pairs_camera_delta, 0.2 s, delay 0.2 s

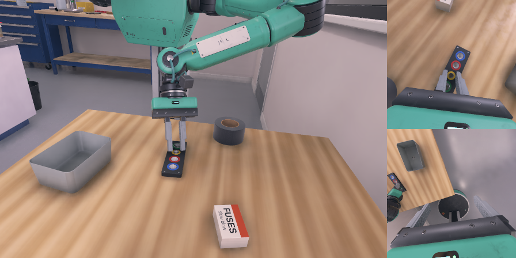R -370 -307 580, -6 88 47, -95 -19 23, 110. L -43 43 603, 6 100 -3, -97 5 -23, 21. Camera 353, 6 -88 -47

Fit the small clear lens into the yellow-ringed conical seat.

R: position x=+0 y=+0 z=+0 rotation rx=-0.1 ry=+0.0 rz=+0.0 | L: position x=+2 y=-40 z=-15 rotation rx=-0.1 ry=+0.0 rz=+0.0 grip=+40
